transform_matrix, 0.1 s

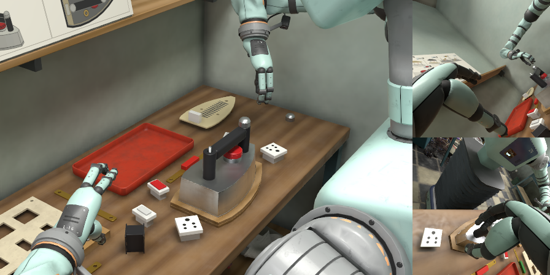R 471 -350 161, 1 -2 -100, -66 75 -2, 35, tips 13 15 104, 21 63 105, 6 63 105. L 447 137 166, 34 -78 -53, -22 48 -85, 81, tips 13 10 103, 18 -89 104, 3 -90 105. Base. Camera -43 596 650, 49 -72 -49, -82 -58 3
right matrix: -0.753 -0.658 0.011 0.471 -0.658 0.752 -0.018 -0.350 0.004 -0.021 -1.000 0.161; gripper: 0.035; thumb: 0.013 0.015 0.104; index: 0.021 0.063 0.105; middle: 0.006 0.063 0.105
left matrix: -0.915 -0.217 0.341 0.447 -0.404 0.485 -0.775 0.137 0.003 -0.847 -0.531 0.166; gripper: 0.081; thumb: 0.013 0.010 0.103; index: 0.018 -0.089 0.104; middle: 0.003 -0.090 0.105
base: 0.000 0.000 0.000

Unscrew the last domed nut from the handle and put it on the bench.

right matrix: -0.932 -0.361 0.006 0.464 -0.361 0.932 -0.004 -0.298 -0.004 -0.006 -1.000 0.172; index: 0.020 0.062 0.105
left matrix: -0.914 -0.218 0.341 0.447 -0.405 0.485 -0.775 0.138 0.003 -0.847 -0.531 0.166
